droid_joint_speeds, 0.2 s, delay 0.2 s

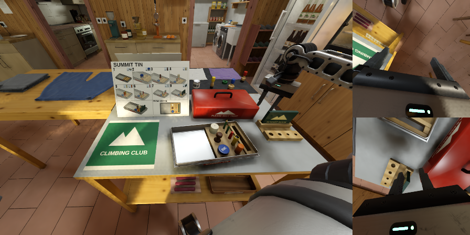R joints 106 94 -102 88 -91 94 -114, 334 -570 153, 0 0 -100, 95 31 0, 40. L joints 136 84 -127 127 -81 94 -138, 320 340 188, 0 0 -100, 0 100 0, 110. Torso joints 392. Base. Head -24 43. Camera 115 -34 470, 67 -30 -68, -41 -91 0

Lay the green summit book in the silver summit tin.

[-0.03, 0.00, 0.08, -0.39, -0.03, 0.03, 0.27, 0.63, 0.00, 0.00, 0.00, 0.00, 0.00, 0.00, 0.00, 0.00, 0.000, 0.000, 0.000, 0.00, 0.00, 0.00]
